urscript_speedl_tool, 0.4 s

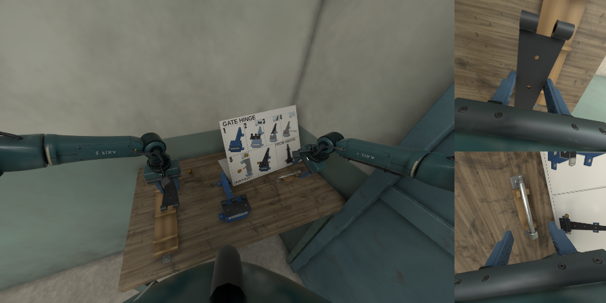R 324 495 477, -10 94 32, -31 -34 89, 60. L -220 479 359, 0 100 1, -96 0 -29, 47. Base. Camera 573, 0 64 77, 100 0 0

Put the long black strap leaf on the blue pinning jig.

speedl(in_tool([0.000, 0.000, 0.000, 0.00, 0.00, 0.00]), a=5) # right
rq_move(115) # right
speedl(in_tool([0.041, -0.232, -0.021, 0.01, 0.02, -0.05]), a=5) # left
rq_move(168) # left
set_base([0.000, 0.000, 0.000])
